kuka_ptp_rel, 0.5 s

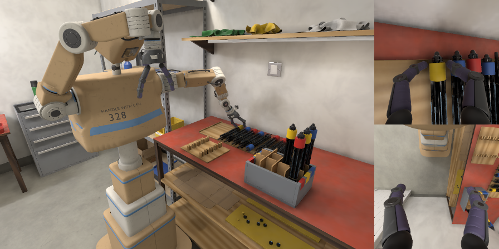R joints 154 -18 -139 56 70 95 -156, 282 33 1269, 0 0 -100, 0 100 0, 126, tips 0 -74 146, 0 74 147. L joints 101 66 133 72 39 -17 -50, 146 823 833, 31 48 -82, 94 0 35, 39, tips 0 28 146, 0 -27 146. Torso joints 519. Base. Camera 933 -395 1447, -69 61 -39, 67 74 -4

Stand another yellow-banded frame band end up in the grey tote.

R: PTP_REL {A1 0.10, A2 0.05, A3 -0.07, A4 0.12, A5 0.13, A6 -0.10, A7 0.05}
L: PTP_REL {A1 -0.34, A2 0.23, A3 0.49, A4 -0.22, A5 -0.12, A6 0.02, A7 -0.12}
L: GRIP(26.7)
L: SET_thumb({thumb_x 0.0, thumb_y -5.1, thumb_z 0.0})
L: SET_index({index_x 0.0, index_y 7.5, index_z -0.6})
